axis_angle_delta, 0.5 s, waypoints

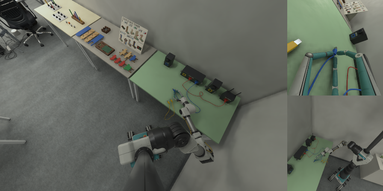R 442 -511 18, 90 1 -44, 23 -87 45, 14, tips 0 -14 199, 11 6 199, -12 7 199. Base. Camera 42 -26 1099, 38 -11 -92, -28 -96 -1

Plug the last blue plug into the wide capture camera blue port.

position: 0.0 0.0 -0.8; gripper: 1.5; thumb: 0.0 0.0 0.0; index: 0.1 0.0 0.0; middle: -0.1 -0.1 0.1
base: 0.0 0.0 0.0
